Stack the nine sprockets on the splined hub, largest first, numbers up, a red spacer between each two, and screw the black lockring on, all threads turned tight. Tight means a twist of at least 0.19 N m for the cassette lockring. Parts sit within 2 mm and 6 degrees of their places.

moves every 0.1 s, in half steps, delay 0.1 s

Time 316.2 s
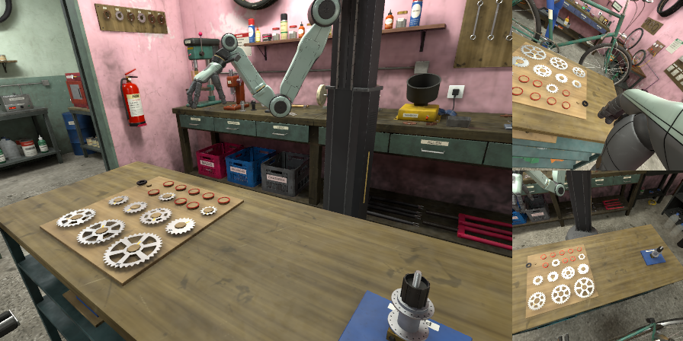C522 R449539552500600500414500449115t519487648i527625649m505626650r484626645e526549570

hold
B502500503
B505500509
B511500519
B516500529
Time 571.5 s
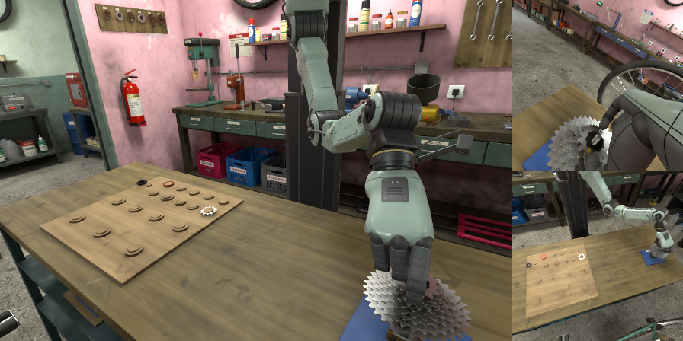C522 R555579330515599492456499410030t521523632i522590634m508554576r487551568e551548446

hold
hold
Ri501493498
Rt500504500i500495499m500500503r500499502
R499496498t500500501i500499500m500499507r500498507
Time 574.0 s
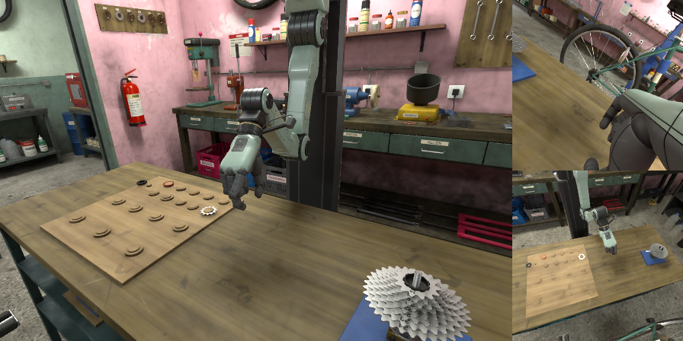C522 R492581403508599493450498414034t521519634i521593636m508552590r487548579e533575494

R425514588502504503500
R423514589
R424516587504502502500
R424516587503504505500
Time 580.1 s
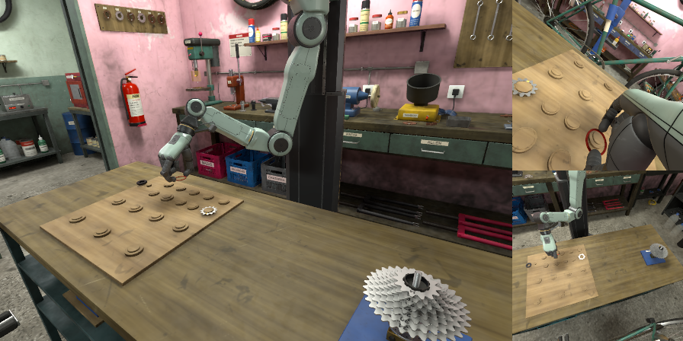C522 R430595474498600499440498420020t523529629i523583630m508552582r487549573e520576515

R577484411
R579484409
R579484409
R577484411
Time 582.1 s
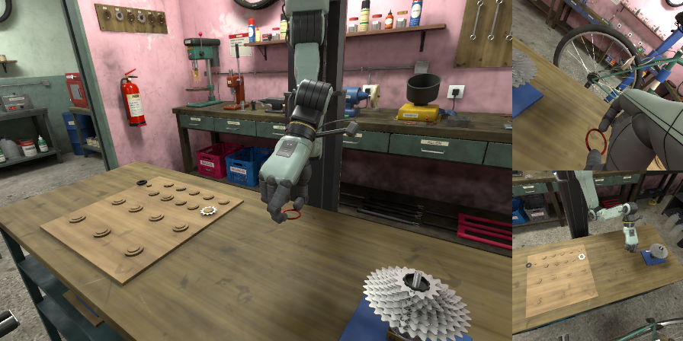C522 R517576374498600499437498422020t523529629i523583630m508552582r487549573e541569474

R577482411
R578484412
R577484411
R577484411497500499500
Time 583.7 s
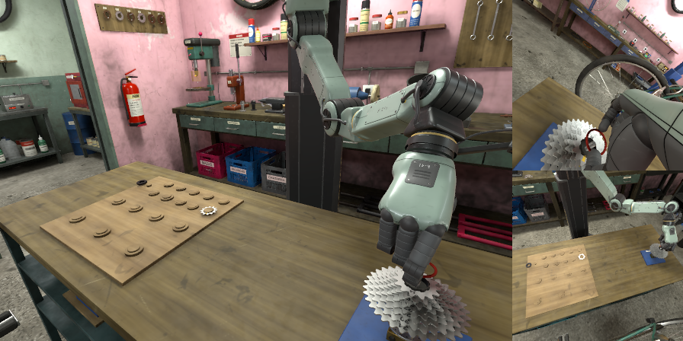C522 R556573329499600499436498423020t523529629i523583630m508552582r487549573e559539439

R499518498511500495500
R499524498514500493500
R496520498513500494500
R497514499508500497500
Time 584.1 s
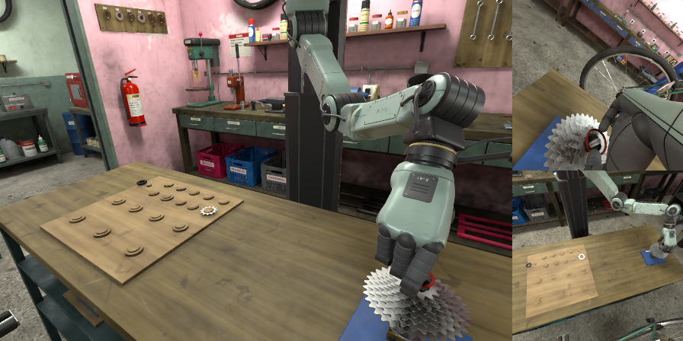C522 R555577329502600506436506423020t523529629i523583630m508552582r487549573e558535435

R500506500503500498500
R503502501
R501502502
R502502503
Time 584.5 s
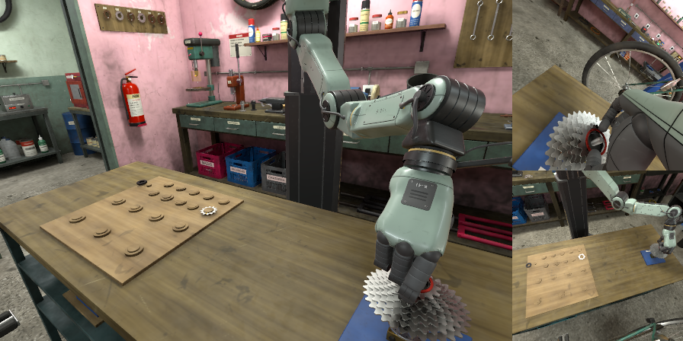C522 R555579330504599510436511424020t523529629i523583630m508552582r487549573e558533434

R503502505495500503500
R503502505493500507500
R502504503493500507500t499501500i501495499m500501499r500501499
R501504502493500507500
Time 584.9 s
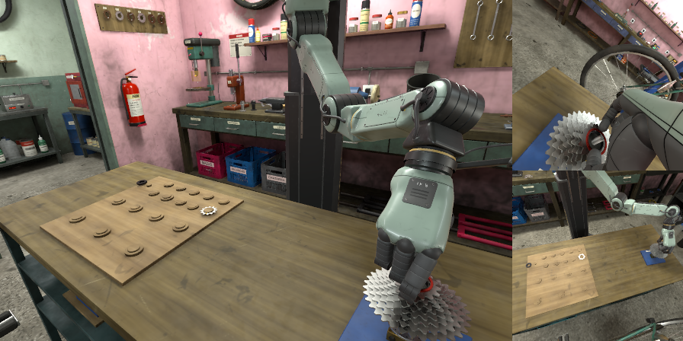C522 R556579330501600506436505423019t523529628i523583630m508552582r487549573e558536436

R500504500
R500504500498500501500
hold
hold
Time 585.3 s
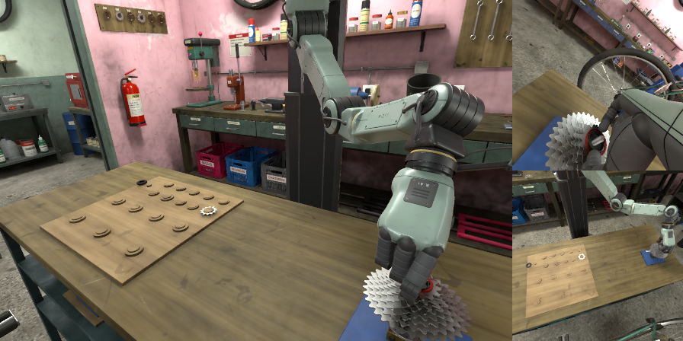C522 R555580330499600503436501423020t522528629i523582630m508553581r487550572e559538437

hold
Ri500498499
Rt500499500i500499500
Ri500501500
hold
R500502500t500499500i500502500
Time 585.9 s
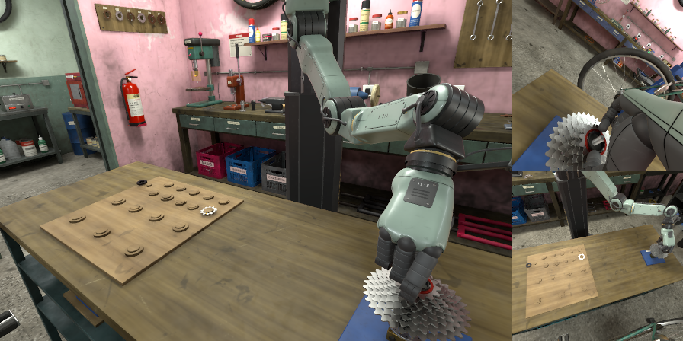C522 R555580330499600503436501423021t522528629i523583630m508553581r487550572e559538438

Rt500498500
Rt500497500i500503501
Rt500498500i499504501
R500494500
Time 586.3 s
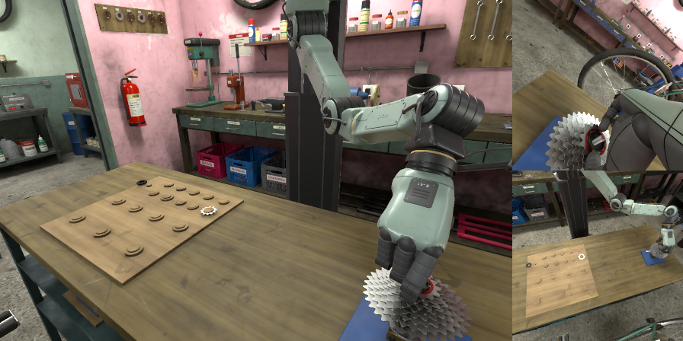C522 R556580330499600503436501423024t522525629i523584629m508553581r487550572e559538438

R500482500
R493464507500502500500m500500501r500500501
R480450521500506500500t500501500m500499505r500499504
R462462543500514500500i500499500m500499506r500499506
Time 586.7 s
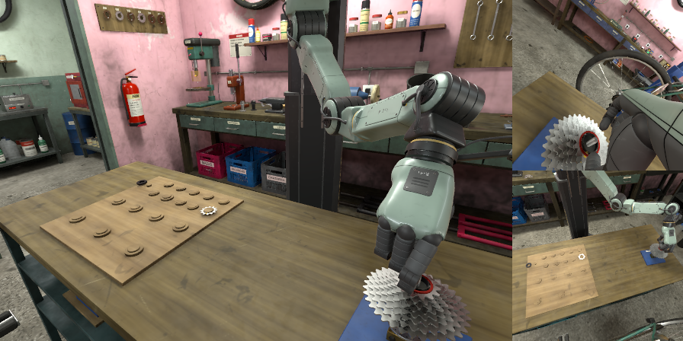C522 R554574331499600503435501424026t522525629i522587630m508553582r487550572e559538437

R438490569500522500500m500500506r500499505
R424512587500524500500r500499504
R420520592500526500500m500500502
R420522592501526502500
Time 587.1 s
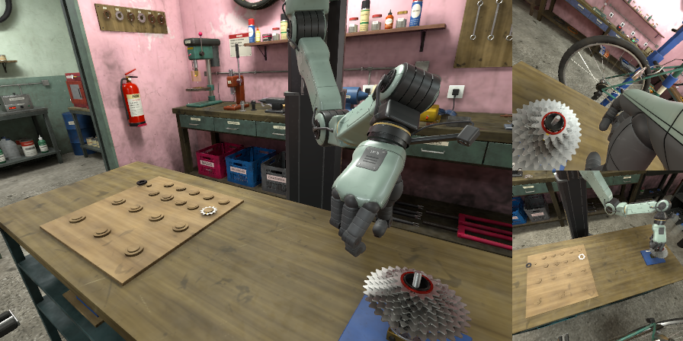C522 R543572344499600502426501433025t522526629i522586630m508553588r487549578e555548445

R421524591503526501500
R420524592503528501500
R420524592501528502500
R421524591501526502500
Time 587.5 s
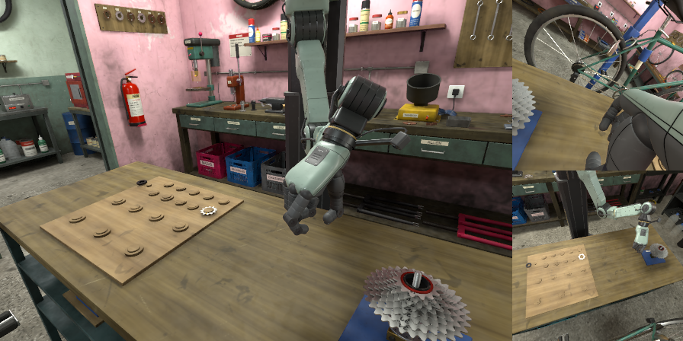C522 R524578366500600502412501452024t522526629i522586630m508552589r487548580e548559458

R420524592501526502500
R420524592501526502500m500500501
R420526592501526502500
R420524592501528502500
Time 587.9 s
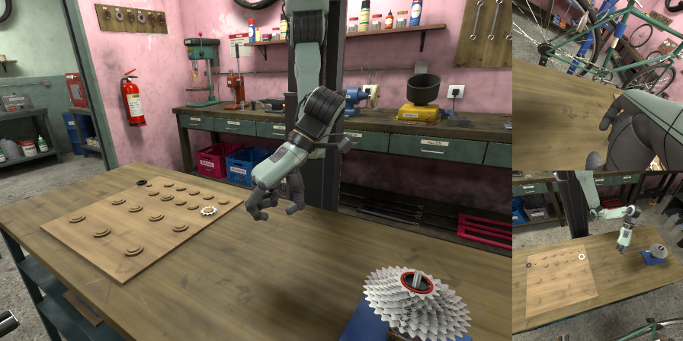C522 R507583386500600501405500469024t522526629i522586630m508552589r487548580e543568472

R420524592501528502500
R421524591501526502500
R421524591501526502500
R421524591501526502500
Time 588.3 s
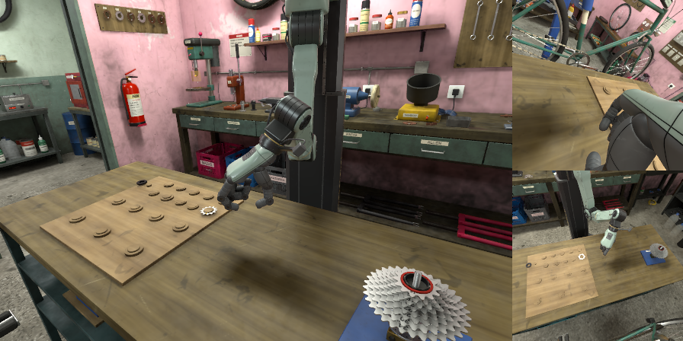C522 R489588407500600501401500489024t522526629i522586630m508552590r487548580e538573484

R421524591501526502500
R423524592499526503500
R421522591499526503500
R424526587501526502500
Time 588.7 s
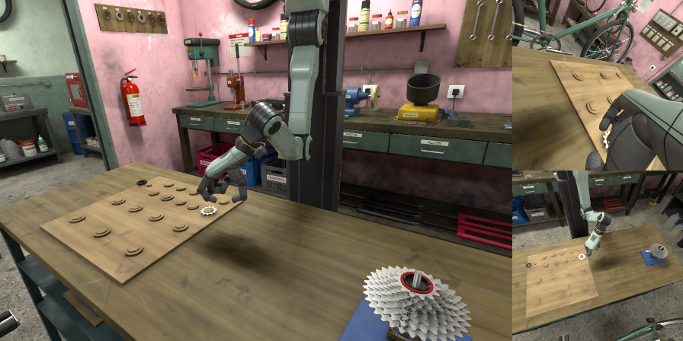C522 R472593427499600500400499508024t522526629i522586630m508552590r487548580e536576496

R431534579501524502500
R449540560501518502500
R474540533501510502500
R491528511
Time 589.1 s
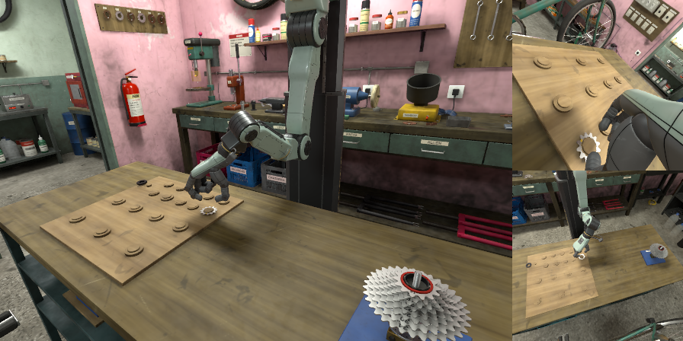C522 R460599441500600500403500523024t522526629i522586630m508552590r487548580e535577503

R497514502
hold
R500500500
hold
R500502500t500497499i500503500
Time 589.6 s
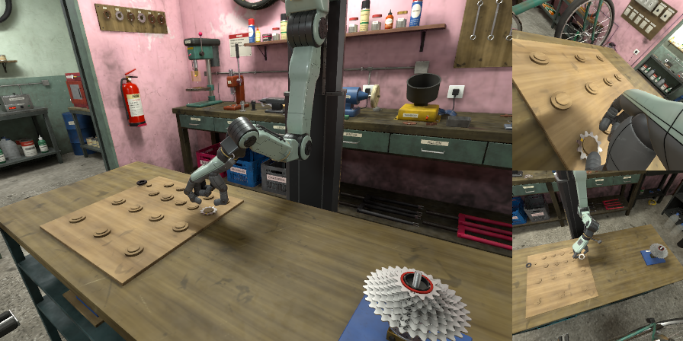C522 R458603442499600500403499524024t522526629i522586630m508552590r487548580e536578504

R500508500501502502500t499496501i499504501
R500518500
R500526500
R500524500
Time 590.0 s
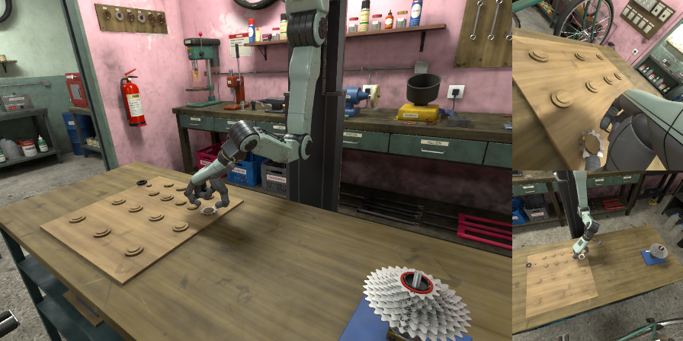C522 R458606442498600501403498525030t522522630i522590631m508552590r487548580e537578505

R501518502
R500510500
R500504500
hold
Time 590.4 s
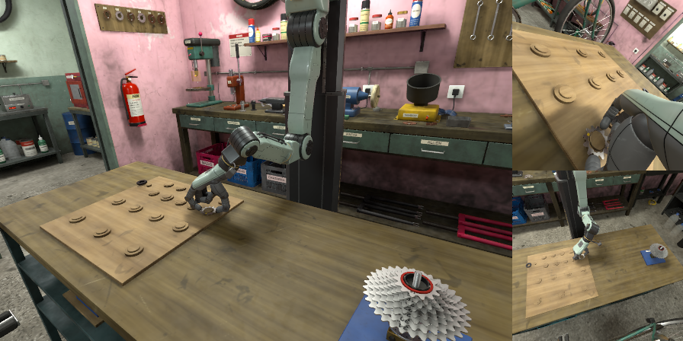C522 R458609442498600501403498525030t521522630i522590631m508552590r487548580e537578506

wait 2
Rt501503499i501497499
Rt501505498i501495499
Rt501504499
Rt500501500i500499500m500500499
Rt500502500i500499499m500500497r500500497
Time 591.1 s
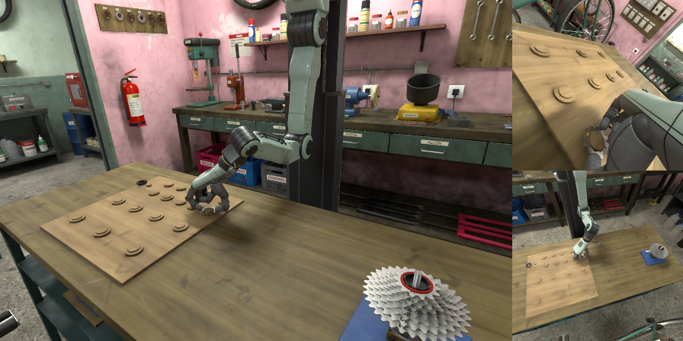C522 R458609443498600501403498525026t522525629i522587631m508552590r487548580e537578506

Rm500499496r500500496
Rt501504499i501496499m500500496
Rm500500496r500501497
hold
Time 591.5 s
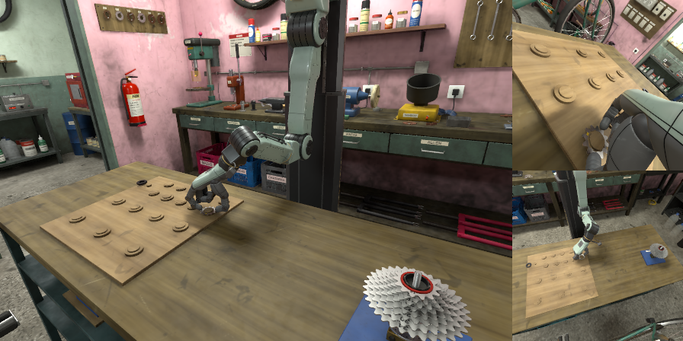C522 R458609443498600501403498525026t522525629i522588630m508552586r487548576e537578506

Rr500501498
Rm500500499
R500498500
R500490500
R501478497
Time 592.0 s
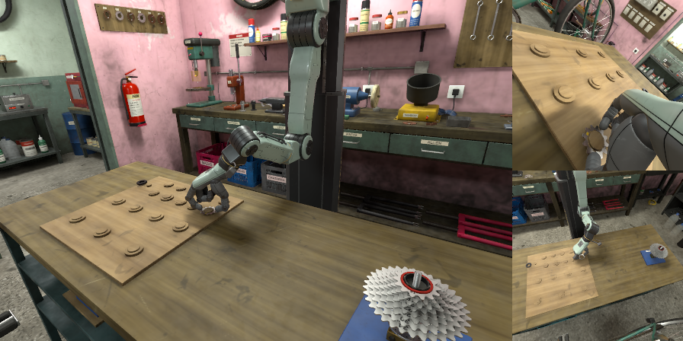C522 R459609443498600501403498525026t522525629i523588630m508552583r487550573e537578506

R502462496500498500500
R515450483500486500500
R533442460500468500500
R551442440500456500500
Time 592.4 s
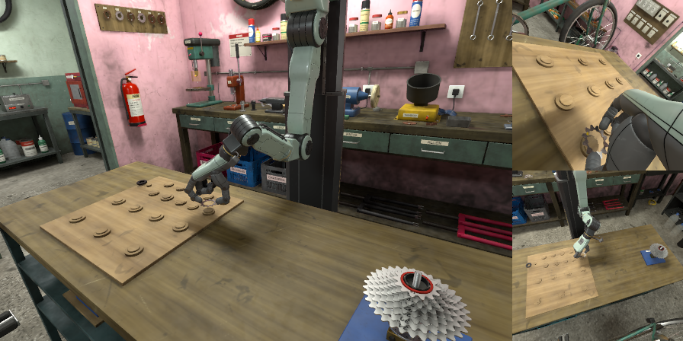C522 R461600440498600501402498517026t522525629i523588630m508552583r487550573e536578504

R562450428500448500500
R566456420500444500500
R566456420499444498500
R566454420499446498500
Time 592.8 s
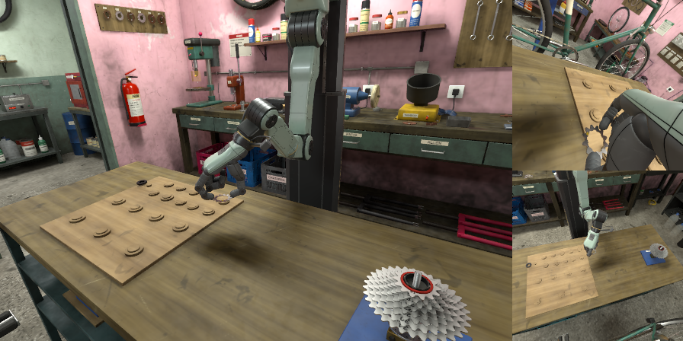C522 R474589424497600500403497478026t522525629i523588630m508552583r487550573e537577501

R568456419499446498500
R568456419501444497500
R568456419501444497500
R568456419499444498500
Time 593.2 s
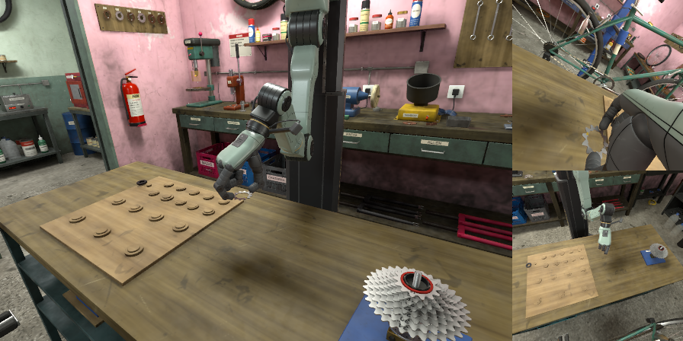C522 R488580408497600500417498444026t522525629i523588630m508552583r487550573e536575492

R566456420499446498500
R566454420499446498500
R568454419499444498500
R568454419499444498500
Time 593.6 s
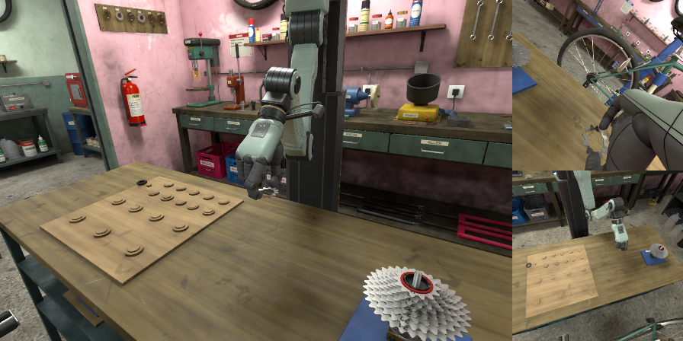C522 R505569388498600499452498412026t522525629i523588630m508552583r487550573e535571480

R567456417498444497500
R567456417498444497500
R568454419499446498500
R568454419499446498500
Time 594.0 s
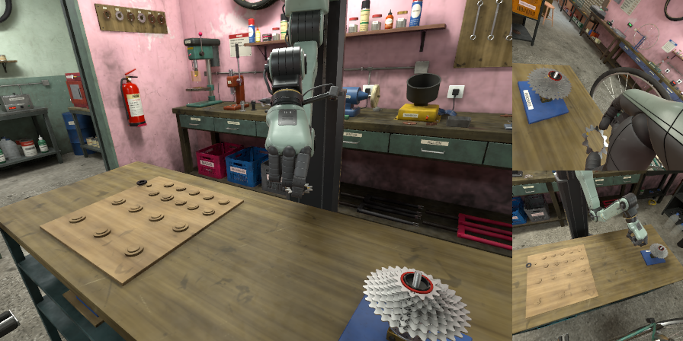C522 R520559370499600499493499400026t522525629i523588630m508552583r487550573e533562464

R567454417499444498500
R567454417499444498500
R566454420498446497500
R564458424498448497500
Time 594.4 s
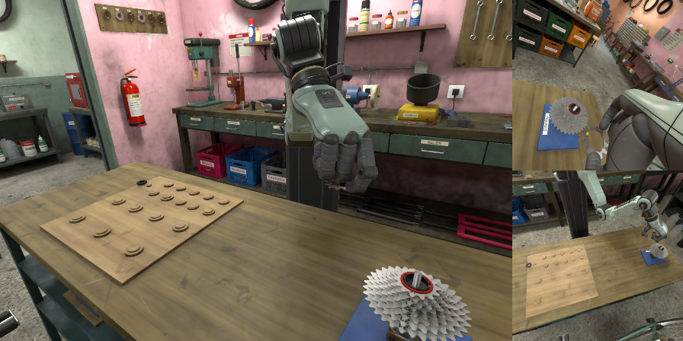C522 R535549352499600499534499406026t522525629i523588630m508552583r487550573e532548447

R559464430499454498500
R552470435497458499500
R546478444497464499500
R539486451499472498500
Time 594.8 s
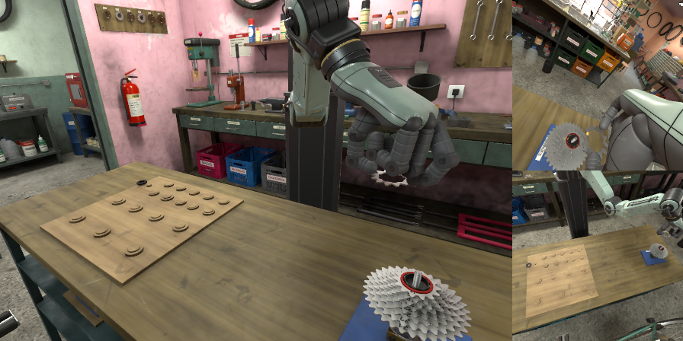C522 R548542337499600499565499424026t522525629i523588630m508552583r487550573e534530433

R537492455499474498500
R528504464499480498500
R517518476499490498500
R508520490
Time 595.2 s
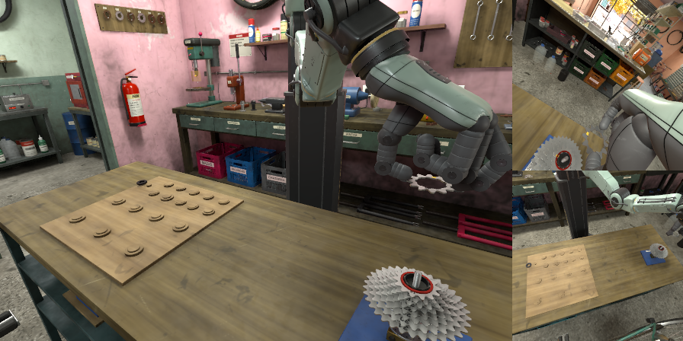C522 R554541329500600499577499436026t522525629i523588630m508552583r487550573e536516425

R501510497497500499500
hold
hold
hold
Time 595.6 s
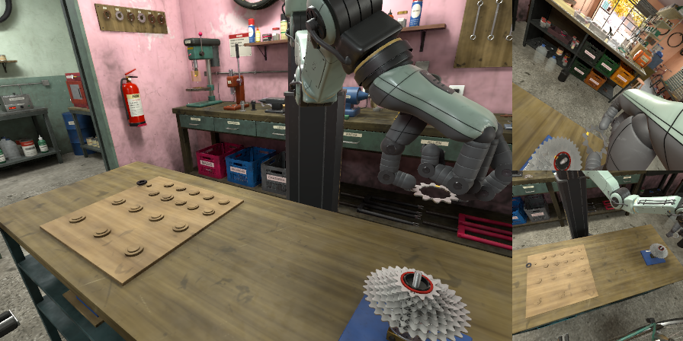C522 R555543328500600498577498437026t522525629i523588630m508552583r487550573e537515425

R500506500
R500516500e500514500
R500528500e499528498
R500540500e500540500
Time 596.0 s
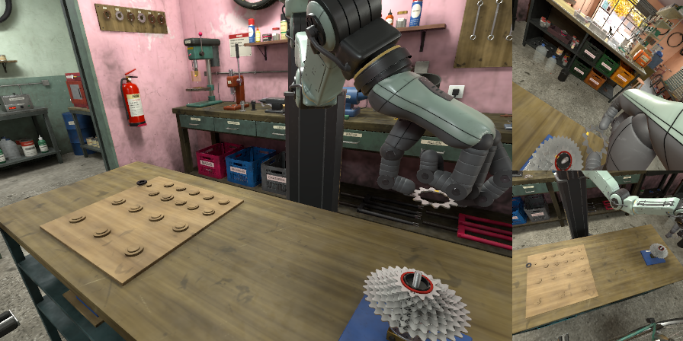C522 R555546328501600498577498437026t522525629i523588630m508552583r487550573e537517425

R500548500e498542501
R500542500e500538500
R500534500e499534498
R500534500e499536498
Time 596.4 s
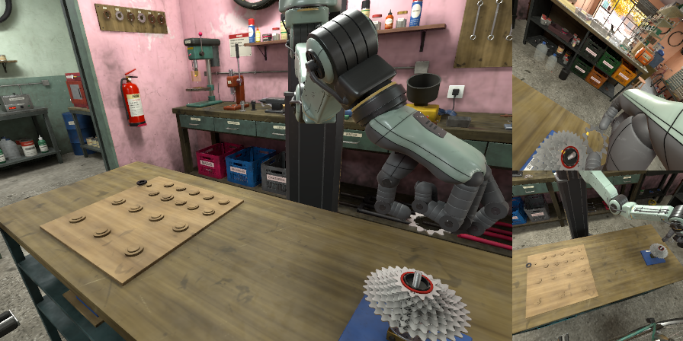C522 R555555328501600498577498437026t522525629i523588630m508552583r487550573e537526425

R500538500e499538498
R500538500e499538498
R500538500e500538500
R501538502e500538500
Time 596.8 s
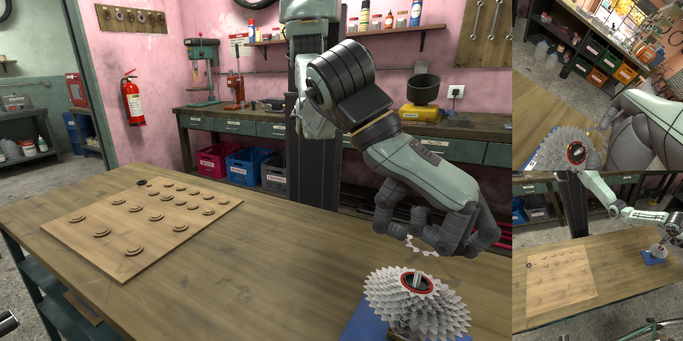C522 R555563328501600498577498437026t522525629i523588630m508552583r487550573e537534425

R501534502e500536500
R500532500e499534498
R500528500e498532497
R498518501e498524497
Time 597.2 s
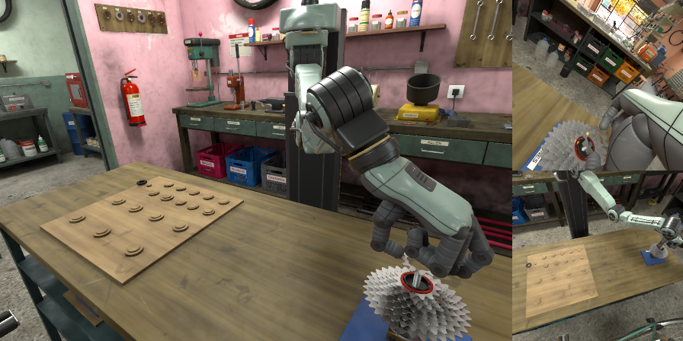C522 R556572328501600498577498437026t522525629i523588630m508552583r487550573e537542425

Re499512498
hold
hold
hold
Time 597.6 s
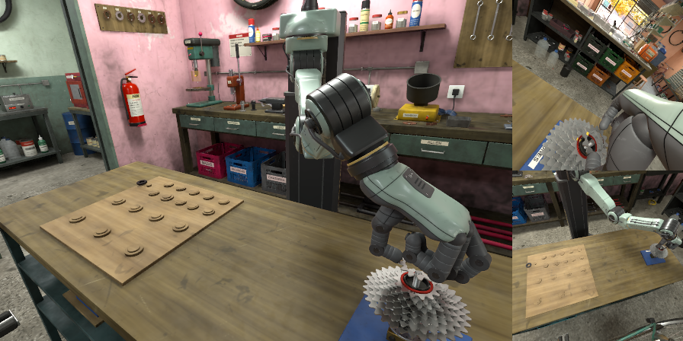C522 R555573328501600498577498437026t522525629i523588630m508552583r487550573e537546425

hold
R502506499501500502500
R502512499501500504500
R503518498500500507500
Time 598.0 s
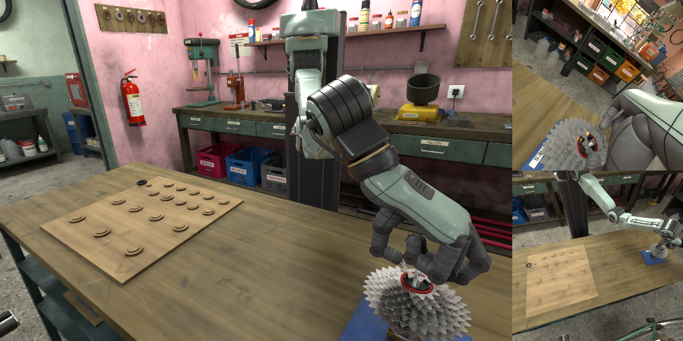C522 R555574328500600498577499437026t522525629i523588630m508552583r487550573e537546425

R503524498502502511500
R503522501501502509500
R501514502502500506500
R500508500
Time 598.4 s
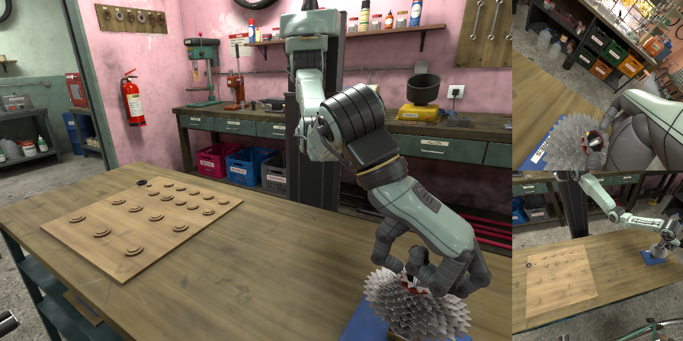C522 R556579328493600499577505436026t522525629i523588630m508552583r487550573e539547425

R497504499
R497502502
R495502503
R497502502496500498500
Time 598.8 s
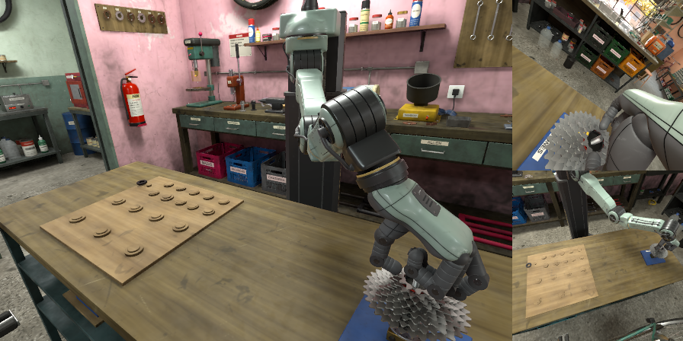C522 R555579328493600500577505436026t522525629i523588630m508552583r487550573e539546425

R497504502494500495500
R497504502495500493500
R498504501495500493500
R500504500497498495500t499503500i500495498
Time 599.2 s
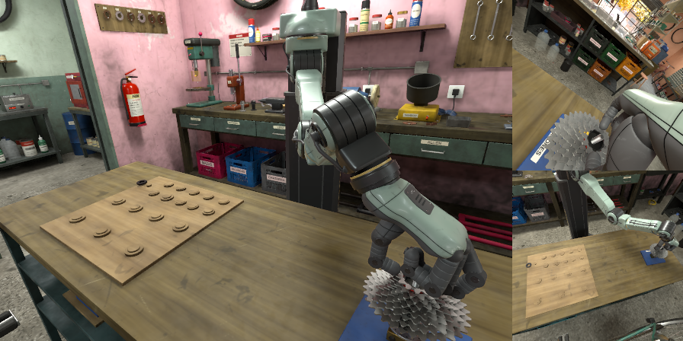C522 R555579328497600496577500436025t522526629i523588630m508552583r487550573e538550426

R502502499499496498500
hold
hold
hold
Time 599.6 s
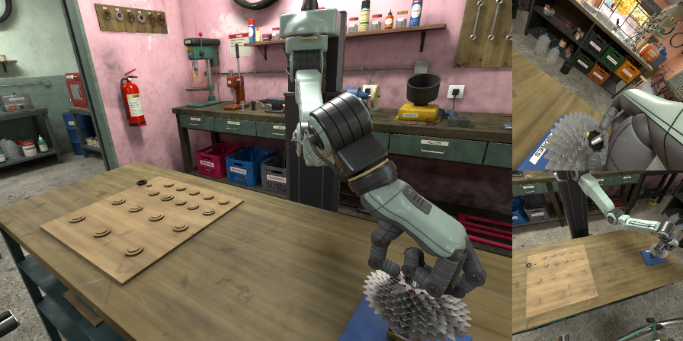C522 R555579328498600495578498437026t522525629i522587630m508552583r487550573e537550427

Rt500502500i500498500
Rt501500500i500499500
Rt500499500i500501500
hold
Rt500498500i500502500
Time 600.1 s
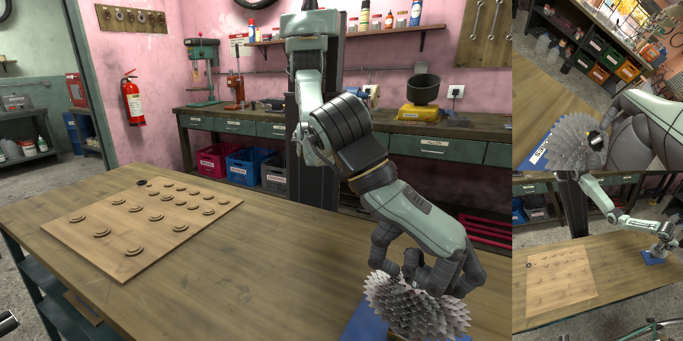C522 R555579328498600495578498437026t522525629i522588630m508552583r487550573e537550427

Rt500498500
R500494500
R500480500m500500501r500500501
R492464506m500500504r500499503
R477454516500502500500m500500505r500499505
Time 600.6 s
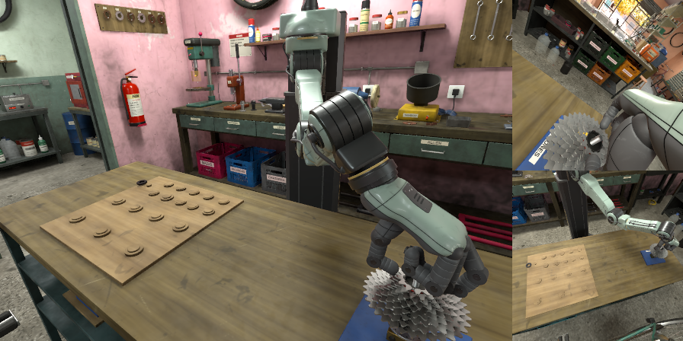C522 R555578328498600495578498437029t522523629i522589630m508552583r487550574e537550426

R453462530500506500500m500500505
R424486548502510499500r500500503
R406504560502512499500
R399512565502512499500
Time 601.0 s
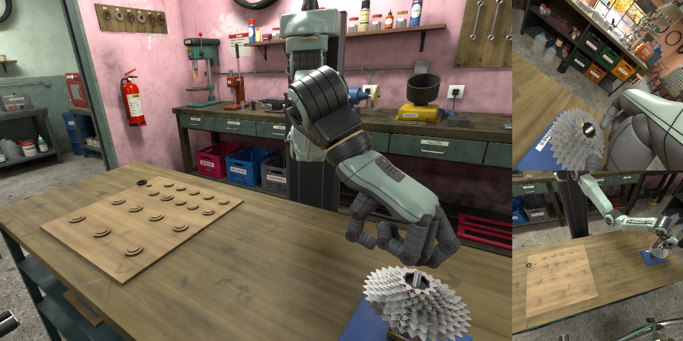C522 R545571334498600495575498434029t522522629i522590630m508552589r487549579e532553429

R401514568502510499500
R402514570503510501500
R404514569503512501500
R404512569503512498500
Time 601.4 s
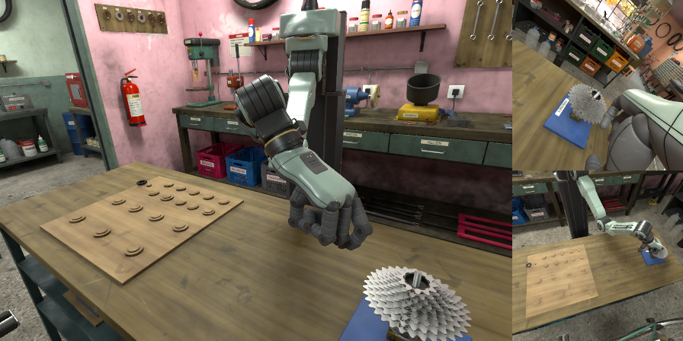C522 R523573349498600495569498428029t522522629i522590630m508552589r487549579e521565438

R403514571503512498500
R405514573503512501500
R406514575503514501500
R409512575503518501500
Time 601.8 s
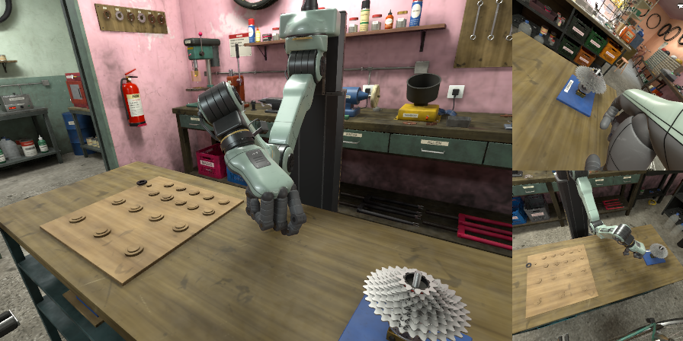C522 R503576365498600495562497421029t522522629i522590630m508552589r487549579e511572448

R410514577503524501500
R410514577502532499500
R411512578502538499500
R414512579503538501500
